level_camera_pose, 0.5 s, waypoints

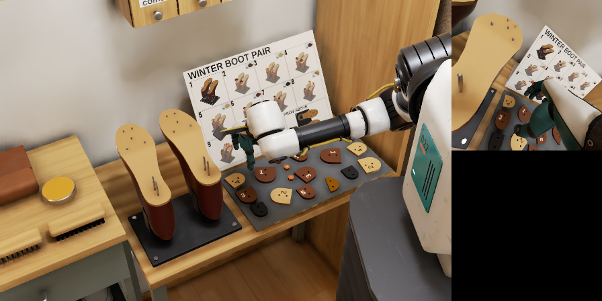R 4 1012 1074, 0 100 0, -32 0 95, 67, tips 15 6 125, 23 87 126, 6 88 126, -10 40 66, -21 39 60. Base. Camera 1912, -3 68 73, 100 4 0
R501753519500600500468500595067t500500500i500500500m500500500r500500500l500500500 B500500500

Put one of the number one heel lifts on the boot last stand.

R515781536500600500500500600067
